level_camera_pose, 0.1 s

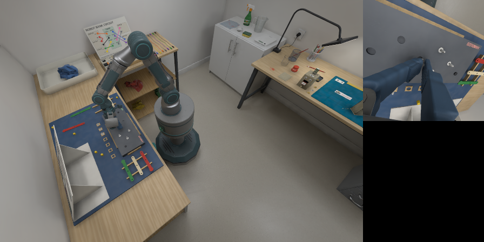R -447 879 550, 17 95 -25, 55 -30 -78, 4. Base. Camera 1778, -2 83 56, 100 2 0
R388720387517595475555470422004 B500500500

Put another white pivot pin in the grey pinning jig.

R388721387517595475555470422000
